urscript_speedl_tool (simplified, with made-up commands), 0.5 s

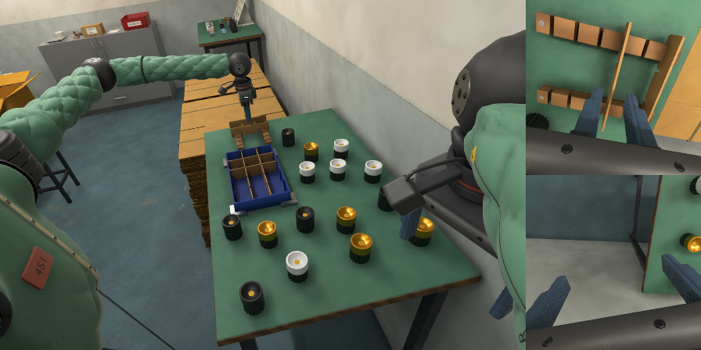R 182 319 215, 0 100 0, -44 0 90, 110. L -125 549 1115, 0 100 0, -18 0 98, 26. Base. Camera 638, -7 61 79, 99 12 0

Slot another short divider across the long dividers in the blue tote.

right: speedl(in_tool([0.000, 0.001, 0.000, 0.00, 0.00, 0.00]), a=5)
right: rq_move(0)
left: speedl(in_tool([0.000, 0.001, 0.087, 0.00, 0.00, 0.00]), a=5)
left: rq_move(195)
set_base([0.000, 0.000, 0.000])
